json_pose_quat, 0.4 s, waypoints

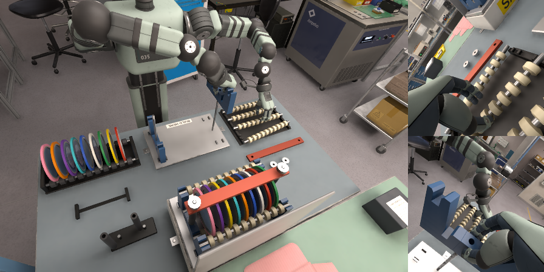R 378 173 231, -27 -1 -96, 2 100 -2, 16, tips 11 24 104, 18 52 106, 6 53 105, -8 37 46. L 407 392 57, 0 0 -100, -100 1 0, 31, tips 13 -18 105, 20 -61 105, 5 -61 105, -8 -34 55. Base. Camera 900 -179 734, -54 32 -77, 41 91 9
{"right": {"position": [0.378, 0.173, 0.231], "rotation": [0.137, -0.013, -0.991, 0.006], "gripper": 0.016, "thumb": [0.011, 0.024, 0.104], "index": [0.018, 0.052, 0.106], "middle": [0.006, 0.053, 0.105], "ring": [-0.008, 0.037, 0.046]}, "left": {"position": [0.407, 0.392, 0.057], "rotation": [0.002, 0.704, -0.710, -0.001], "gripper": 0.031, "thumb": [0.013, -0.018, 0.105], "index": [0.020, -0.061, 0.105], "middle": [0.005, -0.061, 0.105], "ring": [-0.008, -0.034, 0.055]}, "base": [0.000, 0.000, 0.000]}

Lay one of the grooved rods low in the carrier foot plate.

{"right": {"position": [0.377, 0.174, 0.225], "rotation": [0.137, -0.015, -0.991, 0.006], "gripper": 0.001, "thumb": [0.016, 0.051, 0.093], "index": [0.017, 0.035, 0.099], "middle": [0.004, 0.042, 0.099]}, "left": {"rotation": [0.001, 0.707, -0.707, 0.000], "thumb": [0.013, -0.017, 0.105], "ring": [-0.008, -0.034, 0.054]}}
